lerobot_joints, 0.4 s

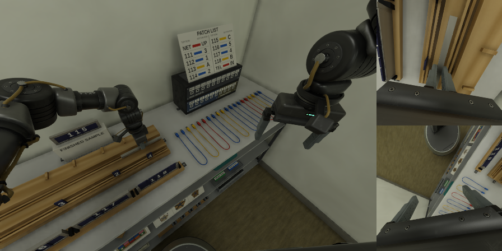R joints 142 43 -112 141 -70 35 -155, 349 -263 406, 0 0 -100, 30 95 0, 110. L joints 90 20 -114 81 -67 3 93, 572 197 106, 0 1 -100, 86 52 1, 12. Torso joints 892. Camera 130 -5 708, 68 -4 -73, -6 -100 0
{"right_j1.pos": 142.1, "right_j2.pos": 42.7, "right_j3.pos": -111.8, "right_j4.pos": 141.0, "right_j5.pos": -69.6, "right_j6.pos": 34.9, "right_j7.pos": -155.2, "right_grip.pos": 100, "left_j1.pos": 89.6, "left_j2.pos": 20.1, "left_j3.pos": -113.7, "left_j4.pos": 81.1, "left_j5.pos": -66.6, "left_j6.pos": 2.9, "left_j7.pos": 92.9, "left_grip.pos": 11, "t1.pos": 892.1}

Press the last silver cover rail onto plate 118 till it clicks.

{"right_j1.pos": 142.1, "right_j2.pos": 42.6, "right_j3.pos": -111.8, "right_j4.pos": 141.0, "right_j5.pos": -69.6, "right_j6.pos": 35.0, "right_j7.pos": -155.3, "right_grip.pos": 100, "left_j1.pos": 88.5, "left_j2.pos": 18.7, "left_j3.pos": -111.3, "left_j4.pos": 100.3, "left_j5.pos": -69.0, "left_j6.pos": -5.0, "left_j7.pos": 112.1, "left_grip.pos": 0, "t1.pos": 891.6}
